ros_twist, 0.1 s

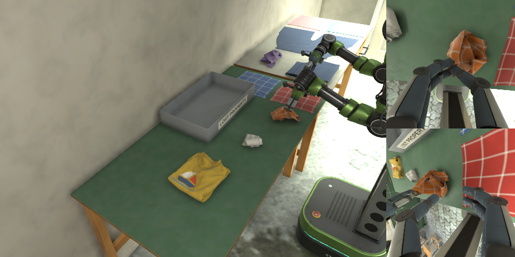R 464 -126 172, 19 57 -80, 3 -82 -58, 45, tips 0 -31 146, 12 30 147, -12 30 146. L 431 132 128, 27 0 -96, 6 -100 2, 0, tips 0 6 145, 12 -5 147, -12 -5 147. Base. Camera 50 1399 1004, 49 -61 -62, -80 -60 -4

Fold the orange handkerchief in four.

right_twist: {linear: {x: 0.000, y: 0.000, z: 0.000}, angular: {x: 0.00, y: 0.00, z: 0.00}}
right_gripper: {position: 0.045}
right_thumb: {thumb_x: 0.000, thumb_y: 0.000, thumb_z: 0.000}
right_index: {index_x: 0.000, index_y: 0.000, index_z: 0.000}
right_middle: {middle_x: 0.000, middle_y: 0.000, middle_z: 0.000}
left_twist: {linear: {x: 0.065, y: 0.023, z: 0.112}, angular: {x: -0.01, y: -0.37, z: 0.02}}
left_gripper: {position: 0.000}
left_thumb: {thumb_x: 0.000, thumb_y: 0.000, thumb_z: 0.000}
left_index: {index_x: 0.000, index_y: 0.000, index_z: 0.000}
left_middle: {middle_x: 0.000, middle_y: 0.000, middle_z: 0.000}
cmd_vel: {linear: {x: 0.000, y: 0.000}, angular: {z: 0.00}}
